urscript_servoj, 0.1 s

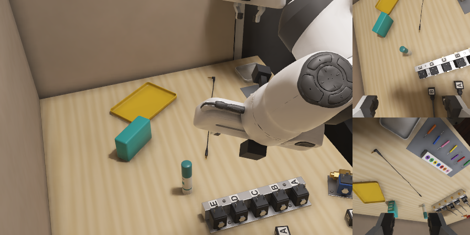R joints -72 -78 61 156 78 98 85, 422 -312 236, 17 31 -93, -71 69 10, 40. L joints 5 -7 1 132 47 49 52, 583 233 292, 18 -57 -80, -94 14 -31, 80. Camera 755 785 818, -8 -76 -64, -99 13 -4
servoj([-1.2644, -1.3642, 1.0623, 2.7312, 1.3626, 1.7150, 1.4761]) # right
rq_move(128) # right
servoj([0.0800, -0.1173, 0.0247, 2.2992, 0.8180, 0.8570, 0.9154]) # left
rq_move(0) # left

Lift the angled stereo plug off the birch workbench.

servoj([-1.3191, -1.3625, 1.2006, 2.6875, 1.4025, 1.6340, 1.3447]) # right
servoj([0.0847, -0.1156, 0.0251, 2.3000, 0.8170, 0.8483, 0.8506]) # left
